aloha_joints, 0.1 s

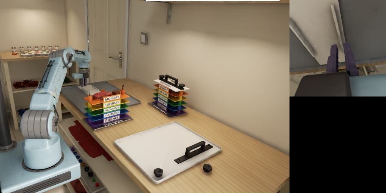R joints -60 57 -18 49 -11 90 109, 470 544 49, -1 0 -100, -100 0 1, 12. Torso joints 469. Base. Camera -85 -870 546, 57 74 -36, 80 -60 6
[-1.041, 1.002, -0.316, 0.861, -0.185, 1.569, 1.899, 0.17, 0.469, 0.000, 0.000, 0.000]

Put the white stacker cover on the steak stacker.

[-1.041, 0.969, -0.312, 0.967, -0.152, 1.478, 1.910, 0.17, 0.469, 0.000, 0.000, 0.000]
